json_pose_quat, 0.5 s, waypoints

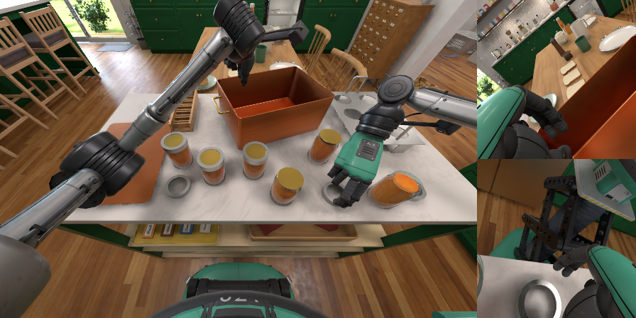R 345 -269 51, 0 -1 -100, -87 49 0, 84, tips 15 -3 124, 24 96 125, 6 96 125, -10 40 66, -21 39 59. L 617 -14 195, 31 -1 -95, -95 -4 -31, 15, tips 15 -32 124, 24 -62 125, 6 -62 125, -10 -40 66, -21 -39 59. Base. Head 0 43. Camera 151 0 415, 61 0 -79, 0 -100 0
{"right": {"position": [0.345, -0.269, 0.051], "rotation": [0.004, 0.506, -0.863, 0.003], "gripper": 0.084, "thumb": [0.015, -0.003, 0.124], "index": [0.024, 0.096, 0.125], "middle": [0.006, 0.096, 0.125], "ring": [-0.010, 0.040, 0.066], "little": [-0.021, 0.039, 0.059]}, "left": {"position": [0.617, -0.014, 0.195], "rotation": [0.106, -0.712, 0.684, -0.116], "gripper": 0.015, "thumb": [0.015, -0.032, 0.124], "index": [0.024, -0.062, 0.125], "middle": [0.006, -0.062, 0.125], "ring": [-0.010, -0.040, 0.066], "little": [-0.021, -0.039, 0.059]}, "base": [0.000, 0.000, 0.000], "head": [0.002, 0.752]}

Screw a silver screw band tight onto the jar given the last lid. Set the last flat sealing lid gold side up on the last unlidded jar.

{"right": {"position": [0.345, -0.269, 0.052], "rotation": [0.004, 0.505, -0.863, 0.003], "gripper": 0.085, "index": [0.024, 0.097, 0.125], "middle": [0.006, 0.097, 0.125]}, "left": {"position": [0.734, 0.133, 0.148], "rotation": [0.080, -0.728, 0.676, -0.078], "gripper": 0.016, "middle": [0.006, -0.063, 0.125]}}
